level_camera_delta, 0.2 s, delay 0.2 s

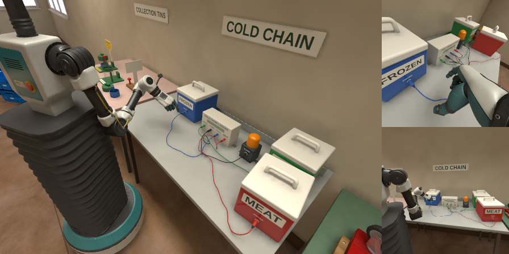R -98 623 1032, 19 92 33, 87 0 -50, 57, tips 15 -2 124, 15 96 125, 7 43 74, -10 40 66, -22 40 59. Base. Camera 771, 2 60 80, 100 -4 0

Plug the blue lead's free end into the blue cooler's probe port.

done
